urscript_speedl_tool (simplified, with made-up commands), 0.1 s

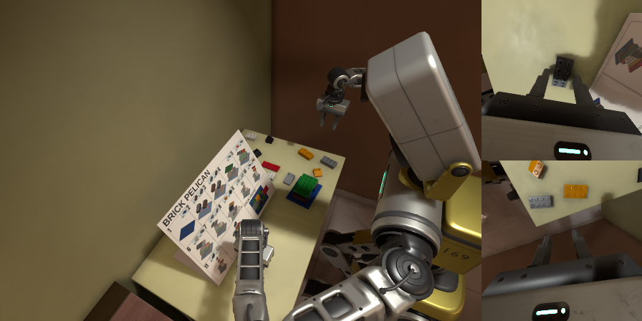R 301 697 812, 0 100 0, -82 0 57, 40. L -21 825 314, 0 100 -1, -87 1 50, 45. Base. Camera 851, -6 73 68, 100 8 0

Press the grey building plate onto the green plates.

right: speedl(in_tool([0.000, 0.000, 0.000, 0.00, 0.00, 0.00]), a=5)
right: rq_move(163)
left: speedl(in_tool([0.003, 0.003, 0.015, 0.00, 0.00, 0.00]), a=5)
left: rq_move(150)
set_base([0.000, 0.000, 0.00])
